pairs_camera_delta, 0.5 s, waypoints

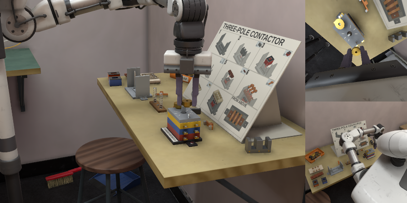R 85 -3 965, 0 95 31, 99 5 -15, 25. Base. Camera 424, 0 -95 -32

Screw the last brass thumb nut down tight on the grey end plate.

position x=+6 y=+13 z=+18 rotation rx=+0.0 ry=-1.6 rz=-0.3 grip=-11
